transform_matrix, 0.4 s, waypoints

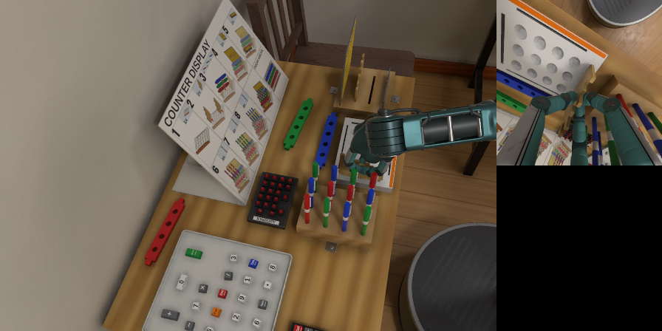R 422 189 73, 16 2 -99, -38 93 -4, 0, tips 0 -12 152, 5 3 151, -6 3 151. Base. Camera 178 734 936, 43 -38 -82, -77 -63 -11
matrix: -0.912 -0.377 0.165 0.422 -0.378 0.925 0.022 0.189 -0.161 -0.042 -0.986 0.073; gripper: 0.000; thumb: 0.000 -0.012 0.152; index: 0.005 0.003 0.151; middle: -0.006 0.003 0.151
base: 0.000 0.000 0.000

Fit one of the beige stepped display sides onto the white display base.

matrix: -0.912 -0.377 0.160 0.421 -0.379 0.925 0.021 0.188 -0.156 -0.042 -0.987 0.061; gripper: 0.021; thumb: 0.000 0.011 0.139; index: -0.020 -0.012 0.130; middle: 0.020 -0.012 0.129
